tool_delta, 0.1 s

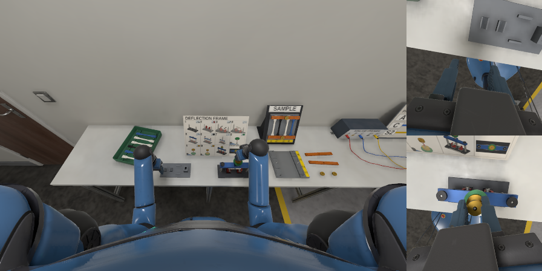R 202 688 350, -9 95 30, 97 1 26, 25. L -268 765 298, 1 100 0, 100 -1 0, 50. Base. Head 0 54. Camera 897, 0 81 59, 100 0 0

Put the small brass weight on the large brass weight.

R498500504500500500475 B500500500
